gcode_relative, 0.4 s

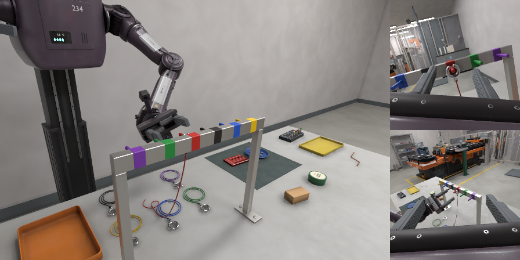R 428 -264 504, 76 63 -17, 64 -77 -4, 110. L 659 -1 301, 91 -34 22, -26 -91 -33, 64. Camera 1031 -335 492, -62 69 -36, 74 68 3

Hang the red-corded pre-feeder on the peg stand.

T1 G91 G1 X-0.3 Y0.2 Z0.2
T2 G91 G1 X-55.2 Y12.9 Z-4.7
